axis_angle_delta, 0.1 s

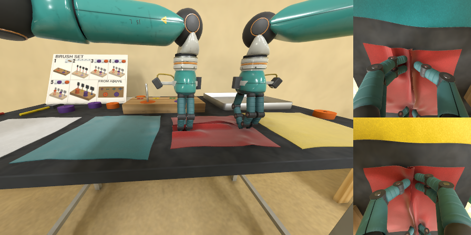R 523 -199 15, -2 0 -100, -100 -7 2, 9, tips 0 -13 143, 12 13 145, -12 13 145. L 509 -20 15, -1 1 -100, 100 5 -1, 13, tips 0 12 142, 12 -18 145, -12 -17 145. Base. Head 0 20. Camera 191 0 152, 94 0 -34, 0 -100 0

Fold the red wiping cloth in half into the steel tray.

right position: 0.0 0.0 -0.4; rotation: -0.55 0.82 -0.15 0.2; gripper: 2.6; thumb: 0.0 -1.1 0.3; index: 0.0 0.9 0.2; middle: 0.0 0.8 0.2
left position: 0.1 0.1 -0.2; rotation: 0.69 -0.57 0.46 0.1; gripper: 0.0; thumb: 0.0 -1.0 -0.4; index: 0.0 1.1 -0.3; middle: 0.0 1.0 -0.3
